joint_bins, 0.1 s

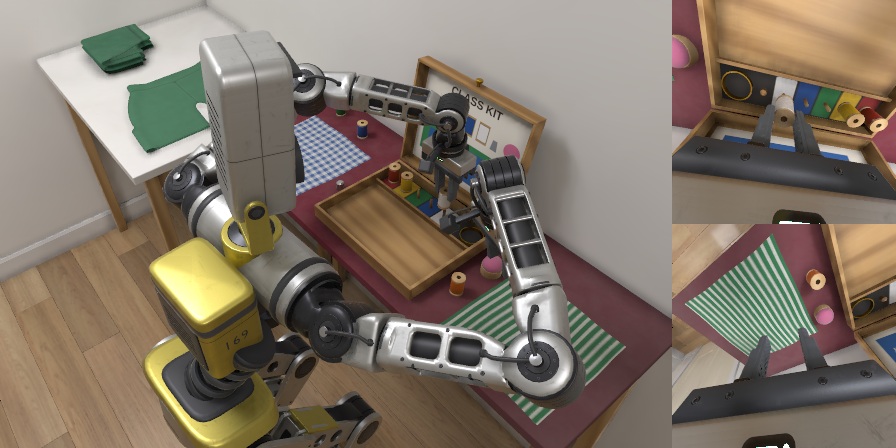R joints 137 65 -107 120 -72 100 -106, 363 -282 162, 19 -7 -98, 36 93 0, 40. L joints 116 -2 -110 62 -61 82 -125, 502 -44 89, 8 -1 -100, 7 100 0, 26. Torso joints 236. Base. Camera -286 -614 934, 45 55 -70, 75 -66 -3

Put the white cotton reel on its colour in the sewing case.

128 128 128 128 128 128 128 93 128 129 128 129 128 127 128 53 128 128 128 128
